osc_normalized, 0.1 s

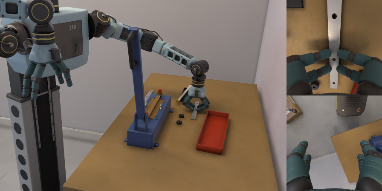R 329 -261 305, 0 0 -100, 0 100 0, 112, tips 19 -66 131, 19 66 131, -19 66 131, -19 -66 131. L 485 470 -1, 0 0 -100, 94 33 0, 9, tips 19 12 109, 19 -13 109, -19 -13 109, -19 12 109. Base. Camera 1034 -813 640, -51 77 -38, 82 57 3

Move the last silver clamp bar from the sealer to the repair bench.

[0.000, 0.000, 0.000, 0.000, 0.000, 0.000, -1.00, 0.000, 0.000, 0.000, 0.000, 0.000, 0.000, 0.000, 0.000, 0.000, 0.000, 0.000, 0.000, -0.003, -0.001, -0.005, 0.000, 0.000, 0.000, 1.00, 0.000, 0.013, 0.006, 0.000, -0.021, 0.015, 0.000, -0.021, 0.015, 0.000, 0.022, 0.013, 0.000, 0.000, 0.000]
